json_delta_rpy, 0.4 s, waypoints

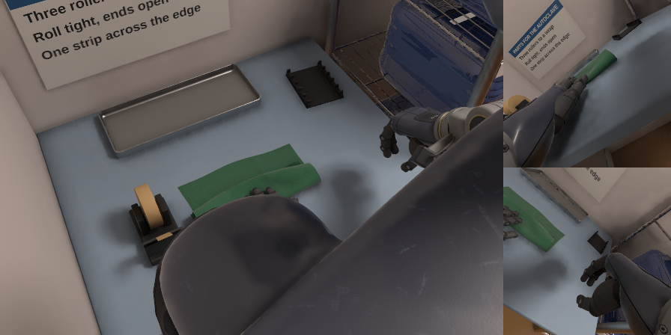R 356 -209 939, 9 0 -100, 99 8 9, 24, tips 15 28 125, 24 66 125, 6 66 125, -10 40 66, -21 39 59. L 364 24 811, 44 0 -90, -90 1 -44, 30, tips 56 -104 75, 27 -143 97, 5 -153 102, -17 -145 97, -40 -123 85. Base. Camera -54 265 1643, 57 -25 -78, -44 -90 -3

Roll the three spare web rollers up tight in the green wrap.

{"right": {"position": {"x": 0.7, "y": 0.0, "z": -0.4}, "grip": 0.24, "thumb": {"thumb_x": 0.1, "thumb_y": -0.2, "thumb_z": 0.0}, "index": {"index_x": 0.0, "index_y": -0.4, "index_z": 0.0}, "middle": {"middle_x": 0.0, "middle_y": -0.2, "middle_z": 0.1}, "ring": {"ring_x": 0.0, "ring_y": 0.0, "ring_z": 0.1}, "little": {"little_x": 0.2, "little_y": 0.0, "little_z": 0.1}}, "left": {"position": {"x": 44.3, "y": -0.5, "z": -1.7}, "rotation": {"roll": 0.0, "pitch": 0.2, "yaw": 0.0}, "thumb": {"thumb_x": -0.2, "thumb_y": -0.1, "thumb_z": 0.1}, "index": {"index_x": 0.0, "index_y": 0.1, "index_z": 0.1}, "middle": {"middle_x": 0.0, "middle_y": 0.2, "middle_z": -0.6}, "ring": {"ring_x": 0.0, "ring_y": 0.1, "ring_z": 0.1}}, "base": {"forward": -0.1, "left": -0.1, "turn_left": 0.0}}
